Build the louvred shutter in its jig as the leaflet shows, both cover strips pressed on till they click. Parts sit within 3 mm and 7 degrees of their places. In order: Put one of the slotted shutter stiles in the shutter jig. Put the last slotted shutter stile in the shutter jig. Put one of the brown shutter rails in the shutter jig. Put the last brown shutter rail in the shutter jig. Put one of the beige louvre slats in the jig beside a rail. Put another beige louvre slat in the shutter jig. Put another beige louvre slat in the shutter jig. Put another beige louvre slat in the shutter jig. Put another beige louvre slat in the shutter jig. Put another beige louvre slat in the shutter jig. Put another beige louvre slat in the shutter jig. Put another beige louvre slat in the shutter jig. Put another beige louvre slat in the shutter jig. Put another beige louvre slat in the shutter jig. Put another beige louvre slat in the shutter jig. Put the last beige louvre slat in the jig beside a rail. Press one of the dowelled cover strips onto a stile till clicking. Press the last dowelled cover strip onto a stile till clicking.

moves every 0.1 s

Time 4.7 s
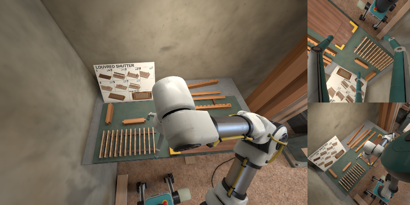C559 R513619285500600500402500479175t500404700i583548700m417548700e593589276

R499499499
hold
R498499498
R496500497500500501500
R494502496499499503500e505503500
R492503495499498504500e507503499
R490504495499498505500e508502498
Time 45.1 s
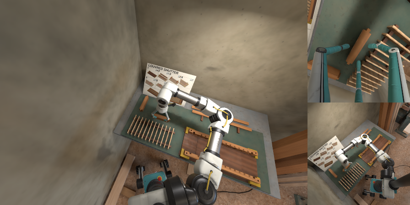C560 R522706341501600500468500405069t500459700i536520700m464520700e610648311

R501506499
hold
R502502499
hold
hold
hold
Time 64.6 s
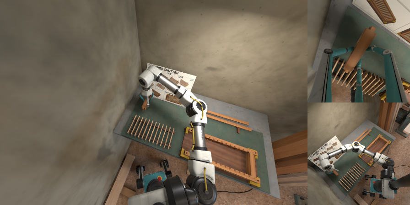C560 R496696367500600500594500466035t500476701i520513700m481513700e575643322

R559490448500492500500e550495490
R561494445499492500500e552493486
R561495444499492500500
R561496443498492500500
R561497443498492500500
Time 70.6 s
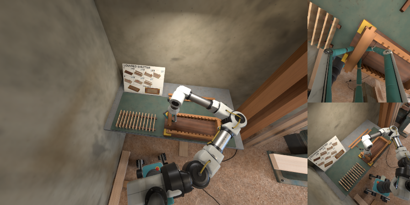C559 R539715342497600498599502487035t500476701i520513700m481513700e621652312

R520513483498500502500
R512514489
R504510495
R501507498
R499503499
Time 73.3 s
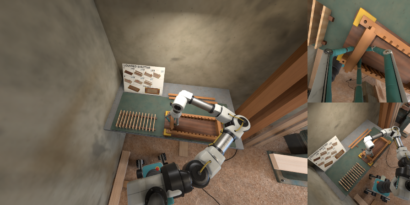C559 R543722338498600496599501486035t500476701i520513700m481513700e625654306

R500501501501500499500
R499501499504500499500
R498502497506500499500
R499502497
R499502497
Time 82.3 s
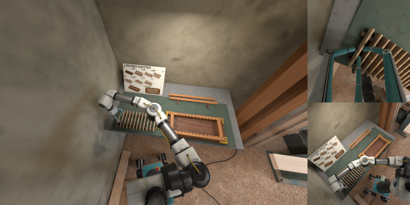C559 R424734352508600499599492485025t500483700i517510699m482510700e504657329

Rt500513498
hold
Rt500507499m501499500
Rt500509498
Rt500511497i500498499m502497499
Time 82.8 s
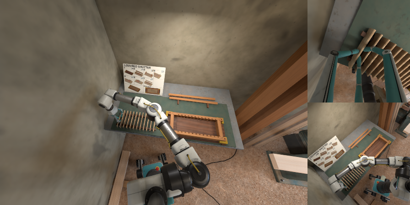C559 R424734352508600499599492485019t500495700i517511700m482511700e504657329

Rt500512496i500496499m502496499
Ri500495499m502494499
Rt500512495i500493499m502493498
hold
R501493499
R501483499
R502468499
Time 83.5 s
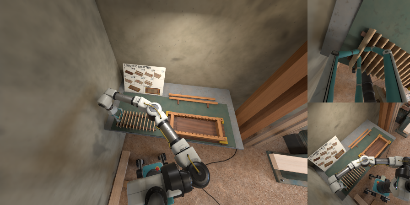C559 R424731351508600499599492485018t500496699i518511700m483512699e504656329

R504454498
R517450497500500501500
R538457494500500503500
R561470492500500505500
R578483491500500506500
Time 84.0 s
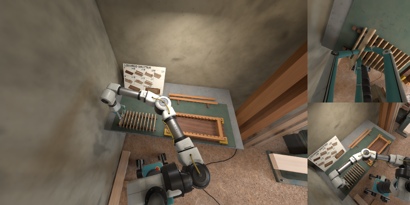C559 R437715350504600500599496485018t500496699i518511700m483512699e518648336

R586492489500500506500
R589497488500500507500
R589499487499500507500
R589499487499500507500
R588499487499500506500
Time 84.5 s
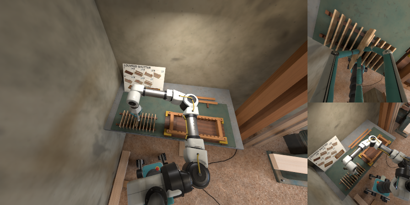C559 R471714346493600501599507485018t500496699i518511700m483512699e560651342

R588499487500500506500
R588499487500499506500
R588499487500499506500
R587499488499500506500
R587499488499500506500
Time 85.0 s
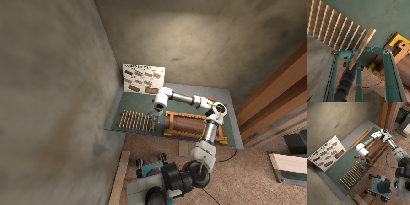C559 R506714341484599501598516486018t500496699i518511700m483512699e601655328

R587500488500500506500
R587499488500500507500
R587499487500500507500
R587498488500500507500
R587498488500499506500
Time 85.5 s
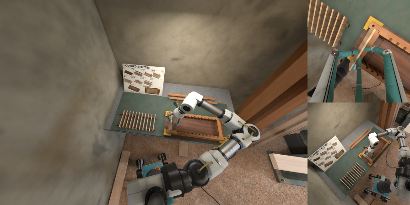C559 R541714337473596502595527486018t500496699i518511700m483512699e634655294

R587498488500500506500
R587499488500500506500e531483404
R587499489501500507500e520486410
R587499489501500507500
R587499488501500507500
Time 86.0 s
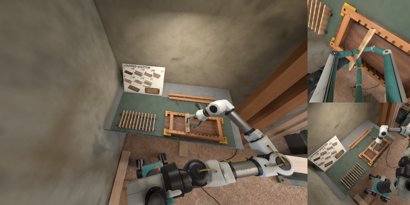C559 R577713333464593502592536486018t500496699i518511700m483512699e646649256

R587499488500500507500
R587499488500499507500
R587499488500499507500e498497468
R588499488501499506500e498500477
R587499488501500506500e499503487
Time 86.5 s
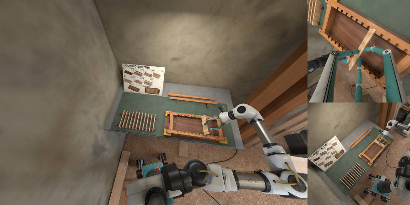C559 R612713328454589502588546487018t500496699i518511700m483512699e646645237

R587499488501500506500e500504496
R583500489501500506500
R577501489501500506500
R560506491500500505500
R535512495500500503500
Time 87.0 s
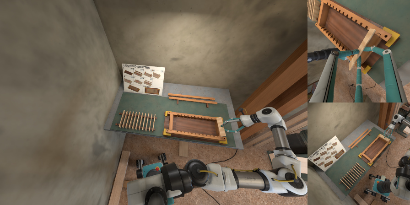C559 R643714324445584504583555488018t500496699i518511700m483512699e645647238

R513514497
R500510499
R497505499
hold
R498500499
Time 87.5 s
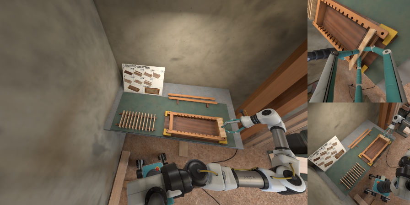C559 R644718324445583503583555488018t500496699i518511700m483512699e645647240

R498500499
R498499499
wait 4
R498498499
hold
hold
R498498499
hold
hold
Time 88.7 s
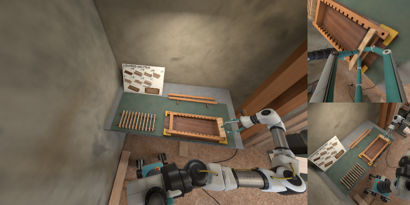C559 R644718324445584503583555488018t500496699i518511700m483512699e645647240

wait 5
R498499499
R496500499501500499500
R493501499502501498500
R493502499
R494502499
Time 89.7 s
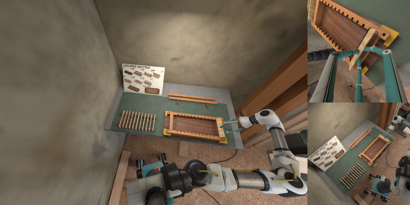C559 R642719325447584505584554488018t500496699i518511700m483512699e645647238

R496502499
R496503500
R496503500
R496502501
R496502501
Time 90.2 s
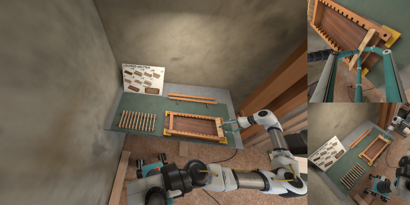C559 R641721325447584505584554488018t500496699i518511700m483512699e645647238

R495503500
R494503499502501499500
R494503497503502499500
R494503497503503499500
R494504497502502500500
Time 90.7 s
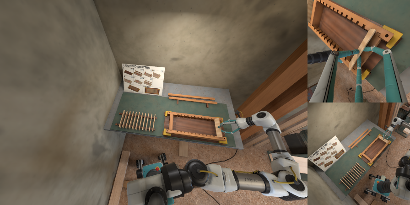C559 R639723325448585508584553487017t500496699i518511700m483512699e645647236

hold
hold
R498499499
Rt500500499i499498500m500498501
Ri499497500m500496501
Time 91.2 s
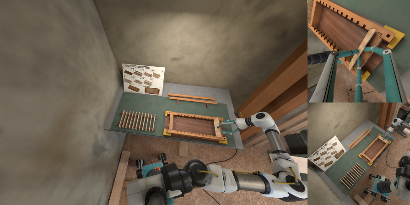C559 R639723325447585509584553487018t500495699i518511700m483511699e645647235

Ri498495500m499495501
Rt500502499i499497500m499497500
Rt500501500i500500499m500500499
R499498499t500501500i501502500m500502500
R500497499t500499500i502502500m499502500
R503494499i503502500m498502500
R508488498t500498500m497502500e501505505
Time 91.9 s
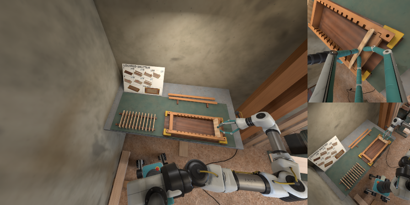C559 R639723325447585509584553487023t500492699i520513700m482512700e645647235

R508482498t500492500i506503500m494503500e500502502
R491479499500500498500t500482500i509505500m490505500e500500499
R467480502499500496500t500481500i510505500m490504500e499496494
R441486506499500494500i505502500m494502500e499496493
R425491508499500493500i501499500m499499500e499495496
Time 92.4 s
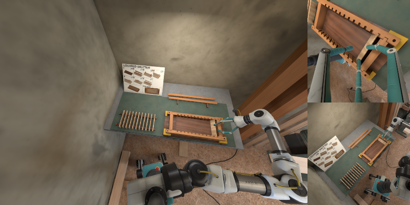C559 R630716326451587508586549487052t500471699i530518700m470517700e644647233

R416496509499500493500i497498500m502498500e500496503
R413498509499500493500i496498500m504498500e501497512
R413498509499500494500i497498500e502499521
R413498509499500494500e503502530
R413498509499500494500i499499500e503503539
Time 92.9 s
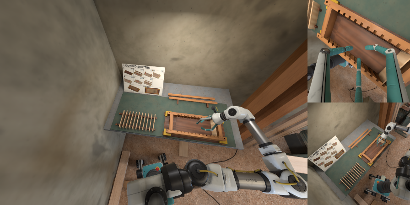C559 R596716330461592506591540486046t500471699i526515700m474515700e645645237

R412498509499500493500e502508551
R412498510500500493500
R412498510500499493500
R413498509499500494500
R413499508499500494500
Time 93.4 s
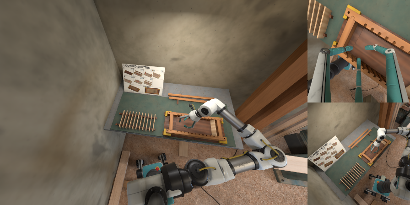C559 R561716335470595505594530486046t500471699i525515700m474515700e645650264

R412498509499500494500
R412498509499500493500
R412498509499500493500e446514597
R412498509499500493500e435509593
R412498508500500493500e425504586
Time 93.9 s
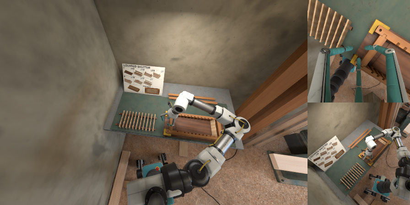C559 R526716339480598503597520485046t500471699i525515700m474515700e626656305

R412498509500500493500e419502577
R412499508500500493500
R413499508500500493500
R413499508500500493500
R413499508500500493500
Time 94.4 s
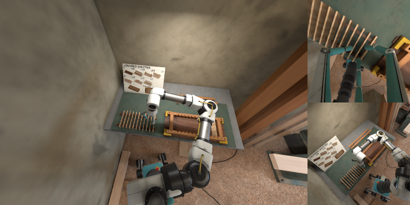C559 R492717343491600501598509485046t500471699i525515700m474515700e590657334

R412499508499500493500
R413499509499500493500
R412499509500500494500
R413499508500500494500
R413499508500500494500
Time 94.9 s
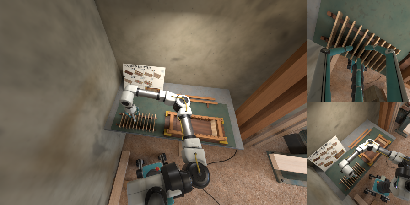C559 R457717347501600499599499485046t500471699i525515700m474515700e548654342

R416501508500500494500
R424510507500500494500
R437518506501500496500
R458523504501500498500
R477523503
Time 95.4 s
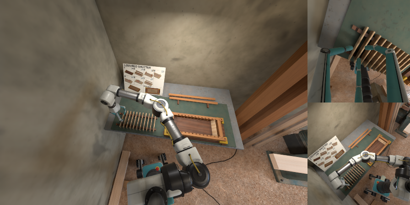C559 R432722350509600498598491485046t500471699i525515700m474515700e514653334

R492517501501499500500
R498511500
R500505500
hold
R500501499
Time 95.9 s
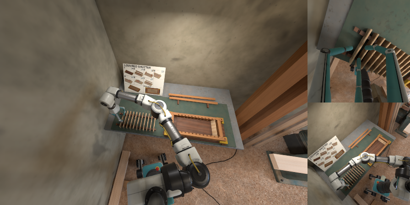C559 R430726351509600498599491486046t500471699i525515700m474515700e511655333

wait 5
R500499499
hold
R500500499
hold
hold
R500499499
hold
